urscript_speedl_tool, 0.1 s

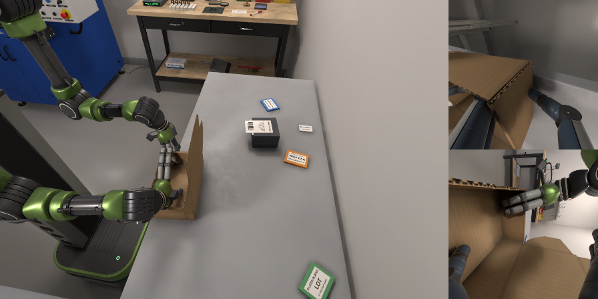R -172 654 473, 17 25 95, -11 -96 27, 126, tips 0 -91 134, 12 102 128, -12 102 129. L -197 725 578, 26 84 -48, 23 43 87, 6, tips 0 15 145, 12 -8 145, -12 -7 146. Base. Camera 753, 0 75 66, 100 0 0

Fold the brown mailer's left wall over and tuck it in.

speedl(in_tool([0.000, 0.000, 0.000, 0.00, 0.00, 0.00]), a=5) # right
rq_move(0) # right
set_thumb([0.000, 0.000, 0.000]) # right
set_index([0.000, 0.000, 0.000]) # right
set_middle([0.000, 0.000, 0.000]) # right
speedl(in_tool([0.004, 0.001, 0.020, -0.63, -0.01, -0.01]), a=5) # left
rq_move(255) # left
set_thumb([0.000, 0.000, 0.000]) # left
set_index([0.000, 0.000, 0.000]) # left
set_middle([0.000, 0.000, 0.000]) # left
set_base([0.000, 0.000, 0.00])
